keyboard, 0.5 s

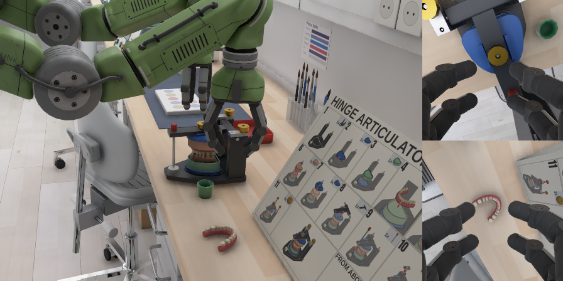R 56 365 801, -1 100 0, 100 1 -9, 31, tips 18 -24 146, 18 23 147, -18 23 147, -18 -23 147. L -19 362 1032, 0 100 0, -12 0 -99, 30, tips 18 23 147, 18 -23 147, -18 -23 147, -18 23 147. Base. Camera 1396, 2 41 91, 100 -4 0

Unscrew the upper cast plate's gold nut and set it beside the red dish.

R> a2 r1 L> a2 r1 x1 B 11 -3 0.5
